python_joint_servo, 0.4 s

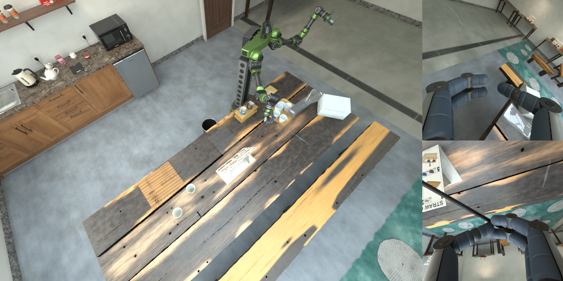R joints 49 70 70 -25 -98 -113, 563 -790 424, 49 -20 -85, 44 89 4, 0, tips 0 -6 129, 12 6 132, -12 3 130. L joints 58 71 87 78 -95 107, 583 653 599, 84 20 -51, 42 -83 37, 14, tips 0 16 129, 12 -15 131, -12 -15 131. Torso joints 505. Base. Camera 700 -1799 1850, -31 34 -89, 82 57 -6
right.servo_j([0.852, 1.227, 1.229, -0.432, -1.711, -1.976])
right.gripper.move(0.000)
right.move_thumb(0.000, -0.006, 0.129)
right.move_index(0.012, 0.006, 0.132)
right.move_middle(-0.012, 0.003, 0.130)
left.servo_j([1.007, 1.248, 1.516, 1.359, -1.653, 1.861])
left.gripper.move(0.014)
left.move_thumb(0.000, 0.016, 0.129)
left.move_index(0.012, -0.015, 0.131)
left.move_middle(-0.012, -0.015, 0.131)
torso.move(0.505)
base.move(0.000, 0.000, 0.000)

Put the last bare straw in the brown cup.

right.servo_j([0.852, 1.228, 1.224, -0.432, -1.709, -1.975])
right.move_thumb(0.000, -0.004, 0.127)
right.move_index(0.012, 0.001, 0.129)
right.move_middle(-0.012, 0.002, 0.129)
left.servo_j([1.005, 1.248, 1.517, 1.357, -1.653, 1.862])
left.gripper.move(0.015)
left.move_thumb(0.000, 0.017, 0.130)
left.move_index(0.012, -0.015, 0.130)
base.move(0.007, 0.119, -0.120)
